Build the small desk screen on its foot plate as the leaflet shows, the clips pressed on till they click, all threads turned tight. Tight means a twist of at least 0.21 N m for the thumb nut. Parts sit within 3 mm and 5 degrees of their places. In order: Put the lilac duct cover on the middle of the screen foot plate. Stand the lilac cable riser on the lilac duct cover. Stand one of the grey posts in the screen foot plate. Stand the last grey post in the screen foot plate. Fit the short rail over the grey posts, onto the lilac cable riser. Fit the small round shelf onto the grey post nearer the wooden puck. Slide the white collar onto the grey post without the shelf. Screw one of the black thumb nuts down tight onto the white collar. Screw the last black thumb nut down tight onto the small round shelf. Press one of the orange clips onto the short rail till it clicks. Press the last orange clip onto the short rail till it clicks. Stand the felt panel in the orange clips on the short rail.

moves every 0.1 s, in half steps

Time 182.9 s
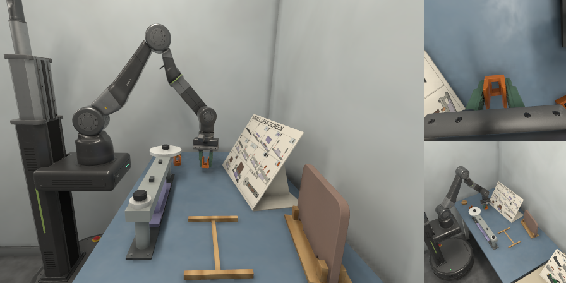C514 R494589489500600500401500513033e442454494

R460418449500496500500
R458418450500494500500
R460418449498494501500
R459420447498494501500
R455424444500494500500
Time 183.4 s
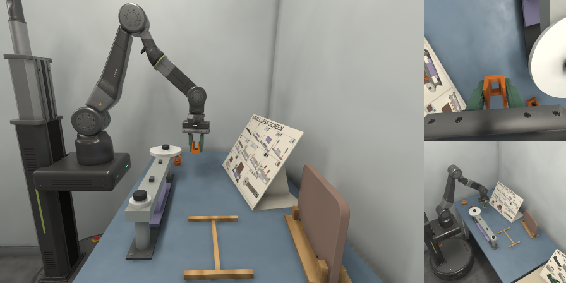C514 R484567475500600500400500508033e422440485

R451430440500494500500
R447448433498494501500
R441470425498492501500
R439494421500492500500
R436512420500492500500
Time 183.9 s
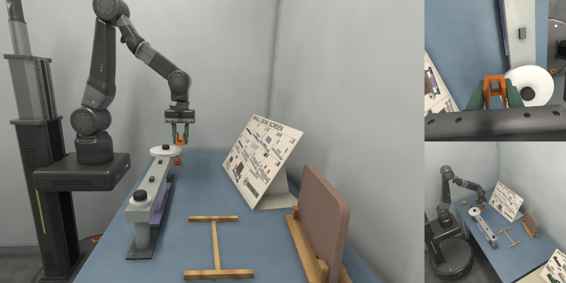C514 R470556457500600500400500501033e405434477

R439524421498492501500
R442528426498492501500
R454526441498492501500
R465520458
R481510476498498501500
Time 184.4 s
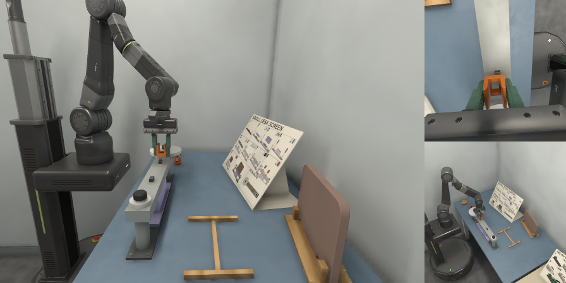C514 R457562440500600500400500494033e404434471

hold
hold
hold
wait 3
R501500502
hold
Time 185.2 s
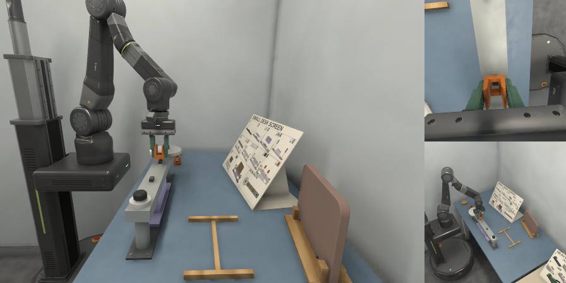C514 R456563438500600500400500494033e405434471

hold
hold
R498510501
R498518501
R498520501
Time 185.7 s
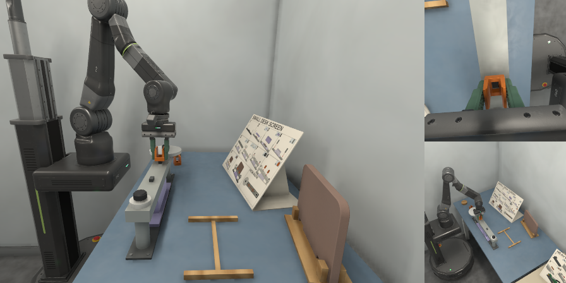C514 R456565438500600500400500494033e406435470

R498518501
R498520501
R498522501
R498522501
R498528501
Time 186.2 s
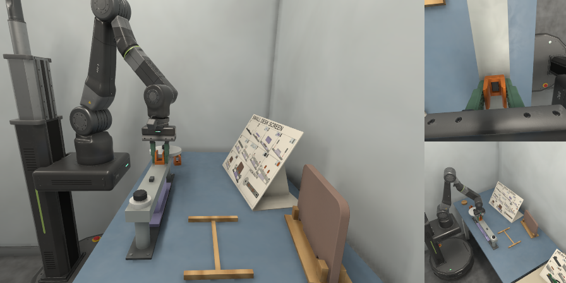C514 R456568438500600500400500494033e410436469

R498530501
R498528501
R498518501
R498508501
R498500501
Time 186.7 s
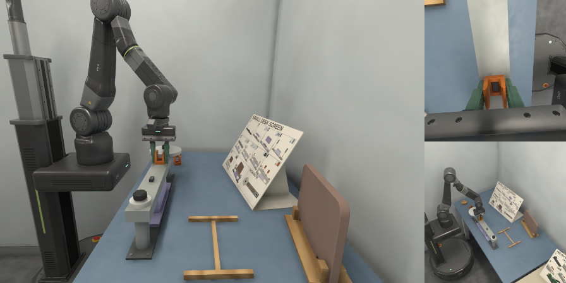C514 R456568438500600500400500494033e409436469

R498496501
hold
hold
R498496501500500500515
hold
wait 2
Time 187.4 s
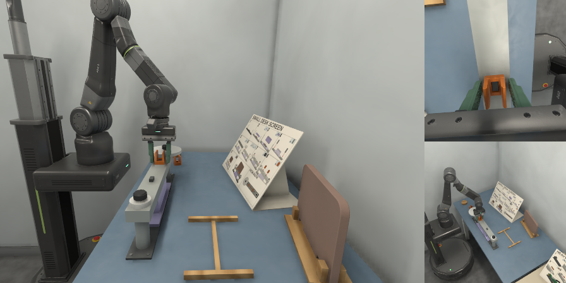C514 R456568438500600500400500494048e409436470

hold
hold
R500472500
R500444500
R498420501
R499416507
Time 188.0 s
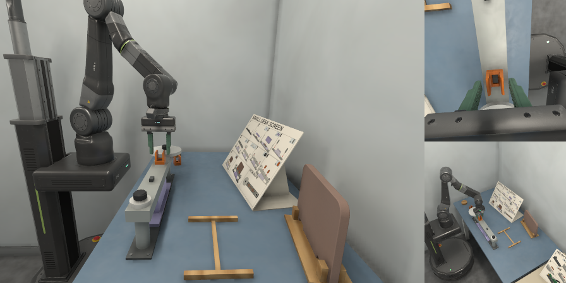C514 R456557438500600500400500494048e400433472

R499434537500496500500
R503462571500492500503
R503486593501490502500
R502500600501488502500
R503510602502488499500
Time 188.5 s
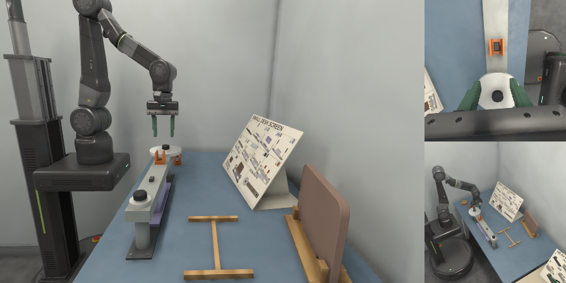C514 R456548456499600499401499487051e389431479

R503514602502488499500
R505522601502488499500
R504530599502490499500
R503540597501490502503
R503548593501490502500
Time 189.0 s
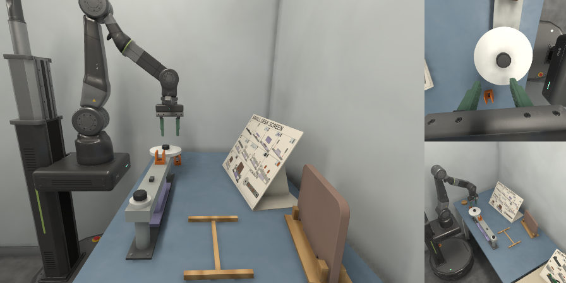C514 R457554483500600499403499477051e391431484

R503556589502490499500
R504558586502490499500
R503560584502490499500
R503562584502490499500
R502564578502492499500
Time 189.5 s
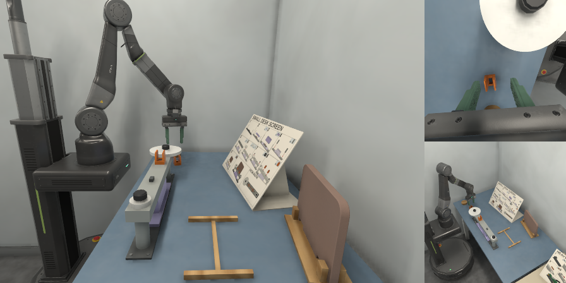C514 R458570506500600499405499468054e406435496

R504566568502492499503
R502562544
R501554520
R497532504
R497510499500500500503
